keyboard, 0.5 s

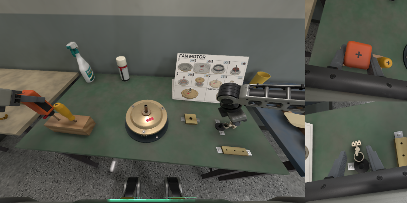R 387 417 258, 58 81 1, 1 1 -100, 44. L -451 285 263, 7 78 62, 99 -1 -11, 42. Base. Head 0 49. Camera 496, 0 75 66, 100 0 0

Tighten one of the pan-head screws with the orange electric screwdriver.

L> d27 r71 w20 e5 x10
